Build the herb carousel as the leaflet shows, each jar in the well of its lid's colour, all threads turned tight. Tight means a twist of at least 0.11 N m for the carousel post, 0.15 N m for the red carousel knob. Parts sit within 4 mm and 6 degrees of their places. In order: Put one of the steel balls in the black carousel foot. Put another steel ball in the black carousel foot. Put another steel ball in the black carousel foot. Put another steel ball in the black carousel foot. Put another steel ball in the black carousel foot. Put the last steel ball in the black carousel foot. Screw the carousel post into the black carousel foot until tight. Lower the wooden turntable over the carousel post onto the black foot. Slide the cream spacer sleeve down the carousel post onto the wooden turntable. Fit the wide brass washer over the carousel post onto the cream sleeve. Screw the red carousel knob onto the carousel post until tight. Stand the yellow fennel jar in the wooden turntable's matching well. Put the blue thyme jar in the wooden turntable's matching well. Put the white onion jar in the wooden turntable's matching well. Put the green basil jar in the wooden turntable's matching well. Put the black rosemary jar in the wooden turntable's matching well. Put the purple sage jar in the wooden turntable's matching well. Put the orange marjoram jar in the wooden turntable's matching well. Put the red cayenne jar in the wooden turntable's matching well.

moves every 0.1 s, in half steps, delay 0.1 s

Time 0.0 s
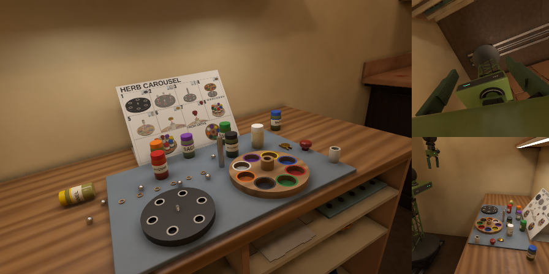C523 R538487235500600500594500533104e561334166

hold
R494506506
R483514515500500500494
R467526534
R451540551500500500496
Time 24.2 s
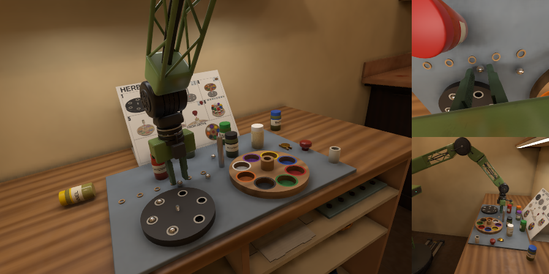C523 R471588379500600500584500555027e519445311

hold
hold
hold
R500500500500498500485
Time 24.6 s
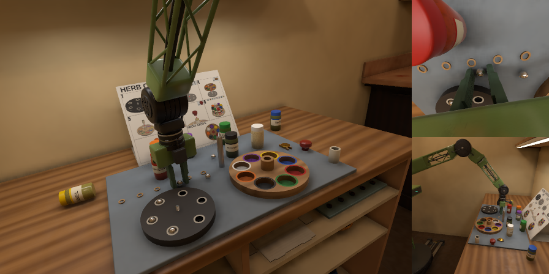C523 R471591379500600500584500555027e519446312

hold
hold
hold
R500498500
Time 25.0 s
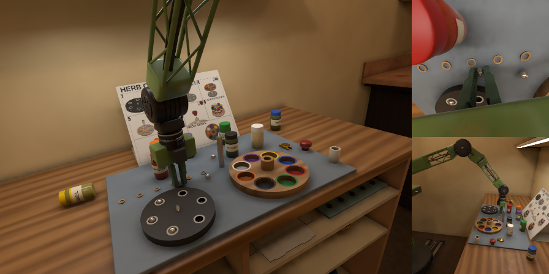C523 R471591379500600500583500556015e519446312

R500484500
R503466493
R510448473
R519442451
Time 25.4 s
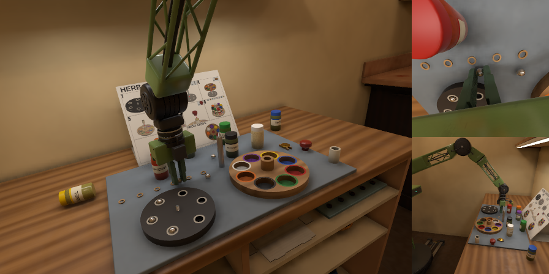C523 R471587379500600500583500556015e519443311

R529464424
R536490406498502501500
R541506398
R542506400
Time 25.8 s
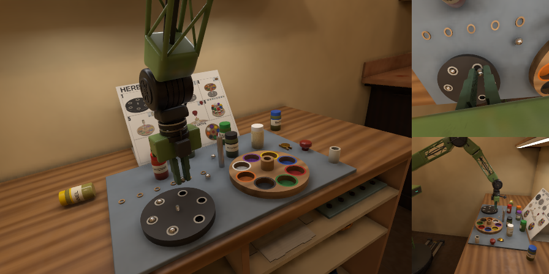C523 R477580364500600500583500555015e521428303

R538512405
R532518418
R520526448
R510528478
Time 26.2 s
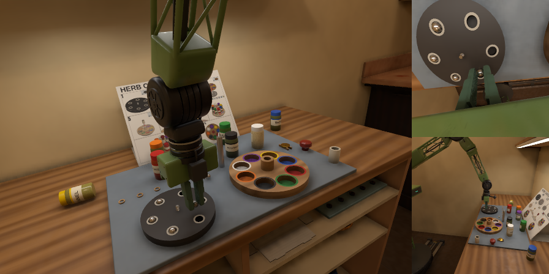C523 R486582344499600500584500555015e521419297

R503522493
hold
hold
hold
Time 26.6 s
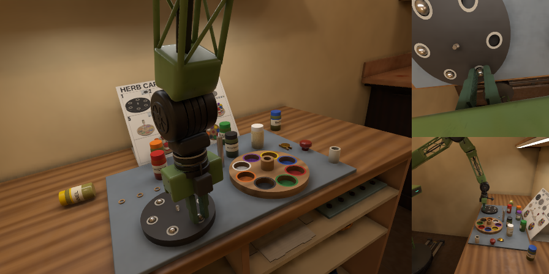C523 R487586340500600500584500555015e520421298

R500500500500500500506
hold
hold
hold
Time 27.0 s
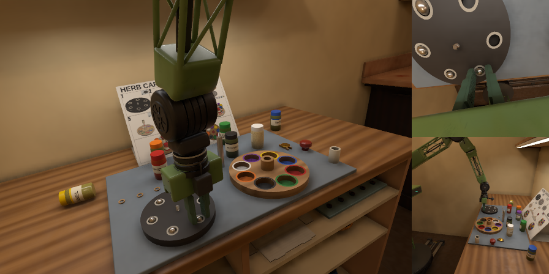C523 R487586340500600500584500555021e520421298

hold
hold
R501486502500496500500
R501474506500494500500
R502474527500492500500
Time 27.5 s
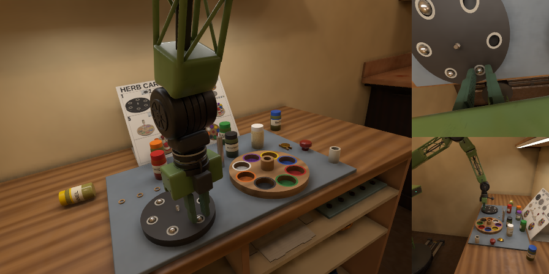C523 R487584341499600500582500557021e521419297

R506486552500490500503
R508496579500488500500
R509500597500484500503
R513504607500484500500
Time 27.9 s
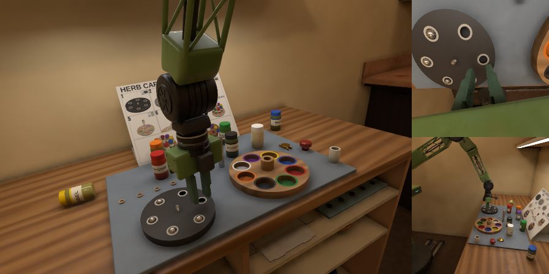C523 R488581354500600500578500563026e524421301

R513506607500484500500
R511502603502484499500
R508502595502484499500
R507504573500488500500
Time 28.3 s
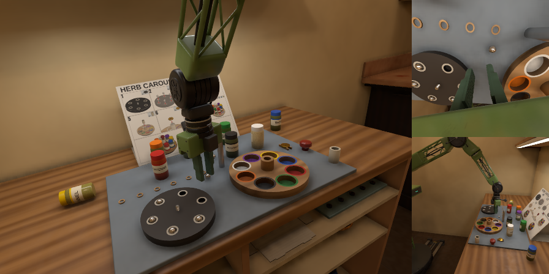C523 R490582377500600500569500572026e530431311

R505502546501494502503
R502500522503498501503
R501500506
hold
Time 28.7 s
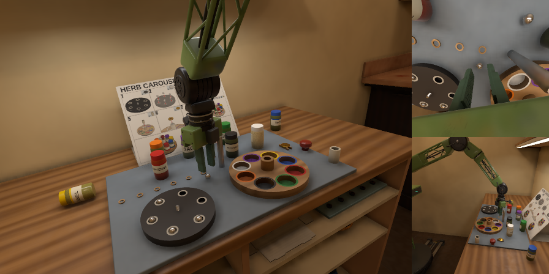C523 R491583385500600500566500575029e532437316

hold
hold
hold
R501516497
R500532496
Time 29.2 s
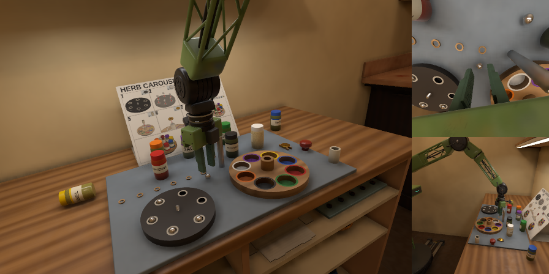C523 R491583385500600500566500575029e532437315

R501540497
R500534500
R500518500
R500508500
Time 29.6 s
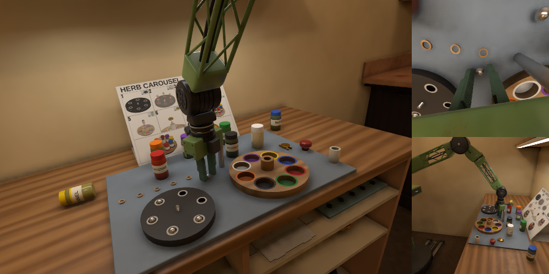C523 R491590385500600500566500575029e531441317

hold
hold
R500500500500500500483
hold
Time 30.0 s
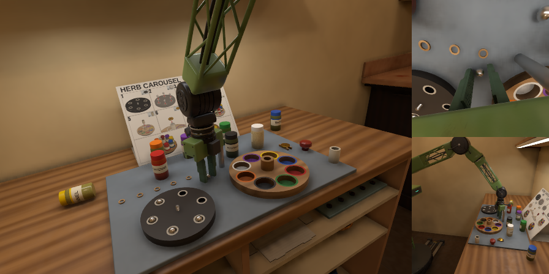C523 R491591385500600500566500575029e531442317

hold
hold
R499498498
R500486496
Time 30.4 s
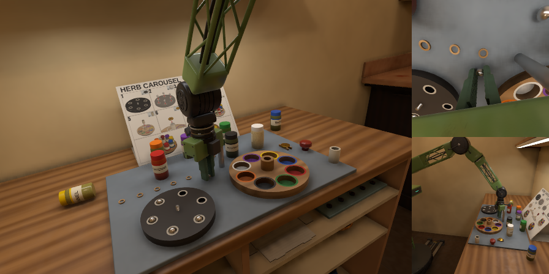C523 R491591385500600500566500575015e531442317

R498474489
R496470463
R491472435
R487476412
